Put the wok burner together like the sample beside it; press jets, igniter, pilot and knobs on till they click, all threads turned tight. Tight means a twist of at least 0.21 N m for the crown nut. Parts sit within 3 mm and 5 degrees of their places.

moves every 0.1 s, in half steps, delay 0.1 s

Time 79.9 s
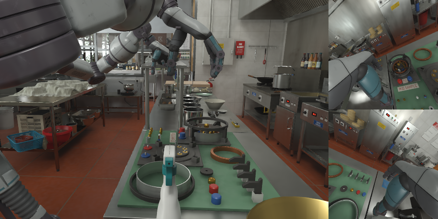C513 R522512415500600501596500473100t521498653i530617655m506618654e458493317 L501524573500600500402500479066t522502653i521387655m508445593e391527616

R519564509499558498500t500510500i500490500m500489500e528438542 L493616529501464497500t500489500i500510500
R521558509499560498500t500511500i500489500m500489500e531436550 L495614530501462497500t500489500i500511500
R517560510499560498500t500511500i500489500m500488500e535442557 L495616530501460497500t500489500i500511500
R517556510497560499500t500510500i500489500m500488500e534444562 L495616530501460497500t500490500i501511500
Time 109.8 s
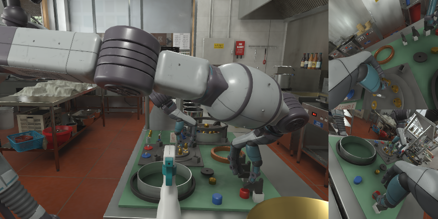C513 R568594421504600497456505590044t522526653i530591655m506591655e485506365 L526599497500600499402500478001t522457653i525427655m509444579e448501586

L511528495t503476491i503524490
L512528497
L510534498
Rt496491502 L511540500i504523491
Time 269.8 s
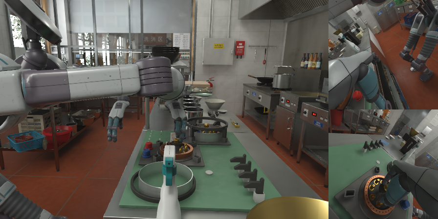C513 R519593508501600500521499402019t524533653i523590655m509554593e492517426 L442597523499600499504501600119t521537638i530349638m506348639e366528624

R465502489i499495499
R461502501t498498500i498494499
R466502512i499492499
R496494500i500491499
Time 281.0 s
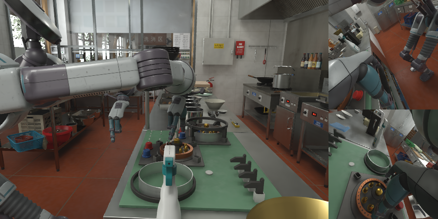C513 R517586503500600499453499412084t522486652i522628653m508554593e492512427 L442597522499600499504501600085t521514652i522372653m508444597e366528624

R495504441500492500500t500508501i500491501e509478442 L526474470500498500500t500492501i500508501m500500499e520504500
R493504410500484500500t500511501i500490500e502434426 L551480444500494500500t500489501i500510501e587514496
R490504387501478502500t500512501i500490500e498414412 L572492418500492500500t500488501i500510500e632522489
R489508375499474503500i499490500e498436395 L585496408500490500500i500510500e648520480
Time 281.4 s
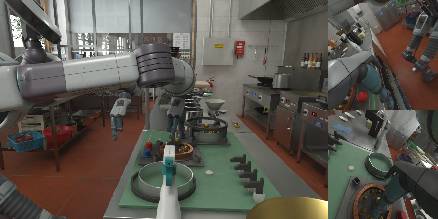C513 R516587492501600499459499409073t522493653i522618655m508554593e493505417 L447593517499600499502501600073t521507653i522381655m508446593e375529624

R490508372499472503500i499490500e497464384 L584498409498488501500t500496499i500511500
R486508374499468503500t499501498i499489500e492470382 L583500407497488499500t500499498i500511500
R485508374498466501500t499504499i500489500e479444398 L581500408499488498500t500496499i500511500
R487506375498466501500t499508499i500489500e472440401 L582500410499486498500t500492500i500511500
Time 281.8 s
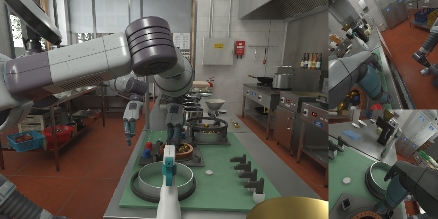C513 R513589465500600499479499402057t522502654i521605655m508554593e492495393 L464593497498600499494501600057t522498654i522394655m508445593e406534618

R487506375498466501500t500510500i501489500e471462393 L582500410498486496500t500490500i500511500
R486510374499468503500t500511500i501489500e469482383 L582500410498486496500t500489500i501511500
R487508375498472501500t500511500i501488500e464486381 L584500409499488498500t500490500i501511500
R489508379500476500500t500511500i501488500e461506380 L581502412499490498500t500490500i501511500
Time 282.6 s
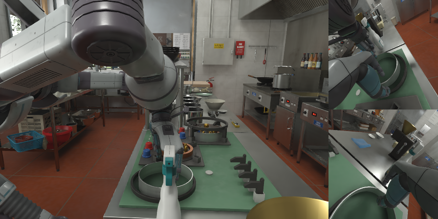C513 R508594415500600498520498402023t521525653i523582655m508554593e477488347 L496594461498600499479501598023t522475654i523417655m508445593e449537592

R499506498499500498500t501503499i501495499 Lt500498499i501504499
Rt501513497i502484496m500500497 Lt501490498i502512497m500500497
R500500500t500501500i500499500m500501500 Lt500498500i500501500m501500500
Rt500502501i500504501m500500501 Lt499497501i499497501
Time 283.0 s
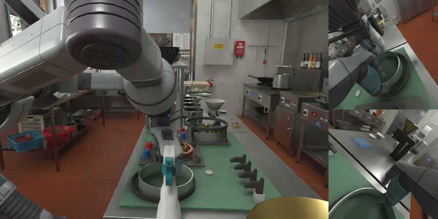C513 R508596413501600498521498402010t522535652i524575654m508554592e477489345 L498597460499600498478502598012t522467653i524424654m508445593e450538591

R500506500t500499501i499507502m500500502 L501504502t499499501i499496502m500500501
R503520501t500503501i500498501 L502518504t499496500i500503500
R502532499t500505500i500496500 L500532504500498500500t500494500
R502532499t500505500i501495500 L501532502t500494500i501506500
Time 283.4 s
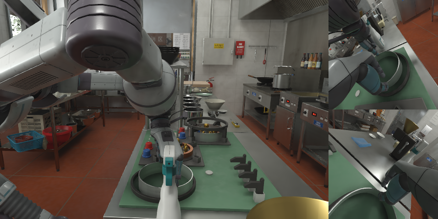C513 R508598413501600498521498402008t522538653i524577655m508554593e477490346 L498598460500600498478502598008t521463654i523423655m509445593e450539591

R500524500t500506500i501495500 L500524500t500495500
R500512500t500505500 Lt500495499i500504500
Rt499504500i500495500 Lt500495500i501506500
Rt499505500i500495500 Lt500495500
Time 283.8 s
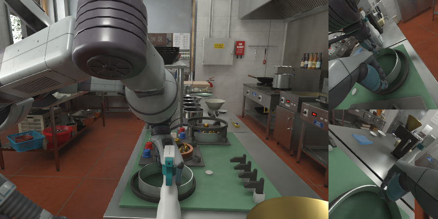C513 R508603413500600498521498402000t522544653i525571655m508554593e479494347 L498603460499600498477502597000t521456653i524429655m508445593e449542591

Rt500504499i500495499 Li501505500
Rt501508497i501493497m500500497 Lt501495498i501506498m500500499
Rt501514495i502488495m500499496 L500502500t501489496i502512495m500501496
Rt502517494i503486494 Lt502484493i503517492
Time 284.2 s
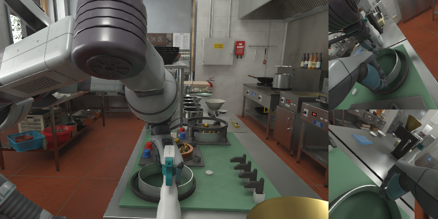C513 R508603413501600498521498402000t521546653i525566655m508555593e479494347 L498603460500600498477502597000t521453654i525433656m508445592e449542591

Rm500500496 Lm500500496
Rt502517494i503486494m500500496 Lt502484494i503517493m500500496
Ri502486494m500500496 Lm500500496
Rm500500496 Lm500500496
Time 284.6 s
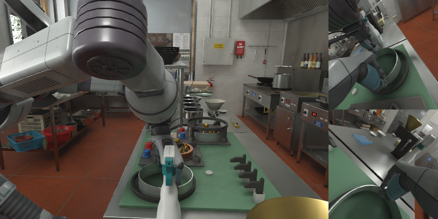C513 R508603413501600498521498402000t522547653i526565654m508554587e479494347 L498604460500600498477502597000t522451652i525434654m508446587e449542591

Rm500500496 Lm500500496
hold
Rm500500496 Lm500500496
hold
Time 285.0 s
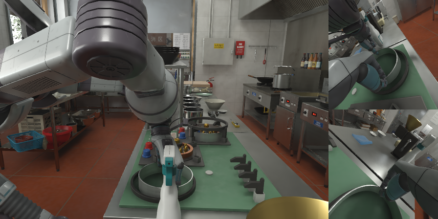C513 R508603413501600498521498402000t522547653i526565654m509554583e479494347 L498604460500600498477502597000t522451652i526434655m508446583e449542591

L498496501
Rm500502498 Lm500498498
hold
L500498500
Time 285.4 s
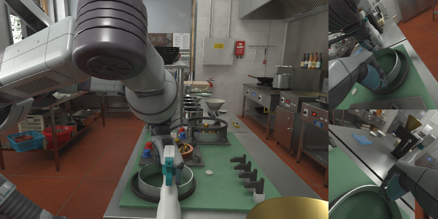C513 R508603413501600498521498402000t522547653i526565654m509555580e479494347 L497603460500600498477502597000t522451652i526434655m508445580e449542591

hold
L500496500
R500494500 L500492500
R500478500 L500478500
R498456501500498500500e487472495 L498458501
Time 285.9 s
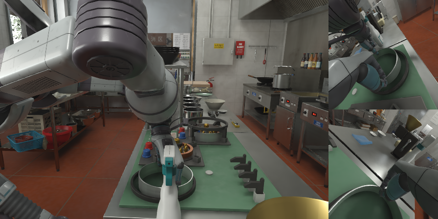C513 R508603413500600498521498402000t522547653i526565654m508556578e479494347 L498603460499600498477502597000t522451652i526434655m508444578e449542591

R500434504e482458494 L498434505500498500500e499464507
R503414512500496500500e479452496 L498412512e495454509
R510408528500494500500e487452510 L500408526500496500500e486454519
R516418550500492500500e498456531 L502418547500494500500e470462532
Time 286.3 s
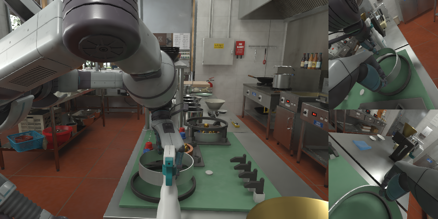C513 R509588415501600498523498403000t522547653i526565654m509556578e476486345 L498588462500600498476502597000t522451652i526434655m508444578e449535592

R522440573500492500500e512468556 L506440571501492502500e452474541
R526464589500490500500e524482574 L510464587501492502500e441486546
R528482599500490500500e532492587 L513484594501490502500e436494548
R529494601500490500500e531500591 L514494596500490500500e432498545
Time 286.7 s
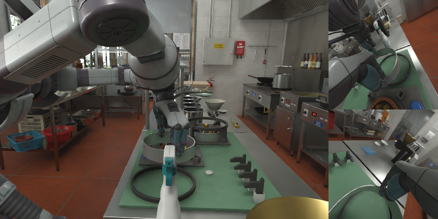C513 R514577431501600498529498404000t522547653i526565654m509556578e478479356 L499577477500600498470502595000t522451652i526433655m508444578e439530600

R528498599500490500500e529506592 L511498595500490500500e431500544
R528498599499490498500e526508589 L509498596500490500500e434500538
R529498601501490497500e522508588 L511498595503490501500e436498533
R529500601502488499500e519510587 L511500595503490501500e439498532
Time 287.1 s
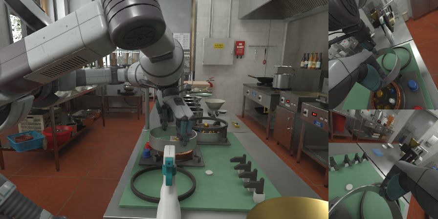C513 R520577452501600497536497407000t522547653i526565654m509556578e484480376 L502577497500600498462502593000t522451652i526433655m508444578e425530610

R527510597502490499500e516516586 L513508594500492500500e440500527
R526524593502490499500e516526586 L512522590500492500500e443506524
R522546580501492497500e517538577 L510544576500492500500e452512520
R518570560501492497500e517548562 L505568554503494501500e465516515
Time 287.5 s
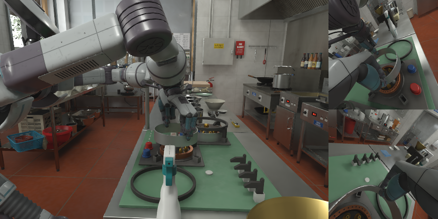C513 R525580473500600498542498409000t522547653i526565654m509556578e488484395 L505580517500600497456502590000t522451652i526433655m508444578e412530616

R513578536502494499500e515548541 L502574532503496501500e480518508
R508566514502496499500 L501564513502496499500e492518501
R503542501 L498540501e494510502
R499516498501498497500 L497514497
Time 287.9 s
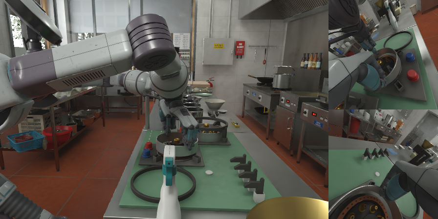C513 R528595480500600498545498411000t522547653i526565654m509556578e491493405 L506595523499600498453502588000t522451652i526433655m508444578e407534617

L497498499
hold
hold
R501502497 L500500500
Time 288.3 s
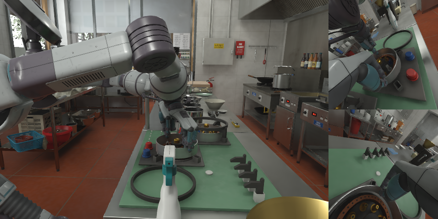C513 R528596480501600498546498411000t522547653i526565654m509556578e491494406 L505596523500600498453502588000t522451652i526433655m508444578e407534617

R502504499 L502502499
R502506499 L502504499
R502508499 L500506500
R500508500 L499508498
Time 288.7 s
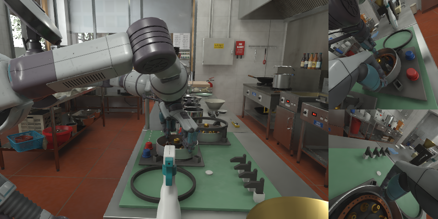C513 R528597480501600498546498411000t522547653i526565654m509556578e492495406 L506597523500600498453502588000t522451652i526433655m508444578e407535617

R499508498 L499510498
R499510498 L498510501
R500510500 L498510501
R500506500t503517494i502487495 L498506501
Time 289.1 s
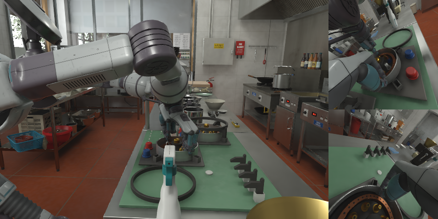C513 R528600480501600498546498411000t522547653i526565654m509556578e492497406 L506600523500600498453502588000t522451652i526433655m508444578e407535617

hold
L500500500
hold
Rt502516495 Lt502486495
R500504500t501508498i500494498 L500502500t501493498i501508497
R500506500t500499500i499500500 L500504500t500501500i500500499
R502492499i500501500 L500490500i500499500
R501472497500502500500t500499500 L498466501t500501500
